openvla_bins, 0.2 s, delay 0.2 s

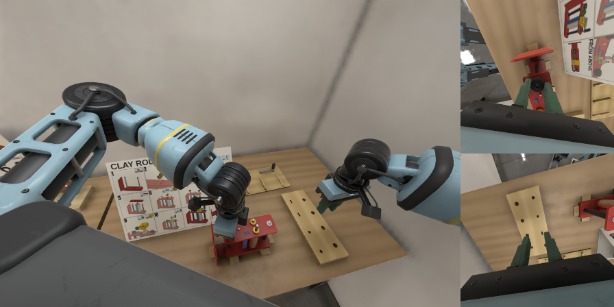R 297 168 474, -1 75 66, -98 14 -17, 28. L 0 220 447, 1 76 65, 26 -63 73, 26. Base. Camera 618, 0 -76 -65

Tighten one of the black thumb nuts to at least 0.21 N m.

128 128 128 128 128 128 66 127 128 127 129 128 128 95 128 128 128
